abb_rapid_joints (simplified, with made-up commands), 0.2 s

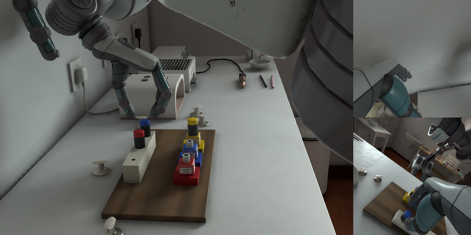R joints 130 56 -109 100 126 -95 -121, 595 -293 114, -3 3 -100, -95 32 4, 34, tips 21 31 153, 33 85 154, 9 85 155. L joints 116 24 -66 97 51 -97 62, 819 -22 310, 0 0 -100, -100 0 0, 119, tips 22 14 152, 30 -130 154, 6 -130 154. Torso joints 356. Camera 702 543 408, -20 -91 -35, -97 23 -4
T_ROB_R: MoveAbsJ [129.9,55.7,-109.3,100.4,126.5,-95.0,-120.5], v10, fine, tool0;
T_ROB_R: g_MoveTo 33.8;
T_ROB_R: Set_thumb [20.8,30.8,153.5];
T_ROB_R: Set_index [33.4,84.6,154.4];
T_ROB_R: Set_middle [9.5,85.3,154.6];
T_ROB_L: MoveAbsJ [115.8,23.9,-66.0,96.9,51.1,-96.5,62.1], v10, fine, tool0;
T_ROB_L: g_MoveTo 119.0;
T_ROB_L: Set_thumb [21.6,13.5,151.9];
T_ROB_L: Set_index [29.9,-129.6,153.6];
T_ROB_L: Set_middle [5.8,-130.2,154.5];
Set_torso [356.0];

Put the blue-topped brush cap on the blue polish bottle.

T_ROB_R: MoveAbsJ [130.0,55.6,-109.4,100.5,126.1,-95.0,-119.8], v10, fine, tool0;
T_ROB_R: g_MoveTo 34.3;
T_ROB_R: Set_thumb [20.4,30.9,153.0];
T_ROB_R: Set_index [33.4,85.0,154.5];
T_ROB_R: Set_middle [9.0,85.7,154.6];
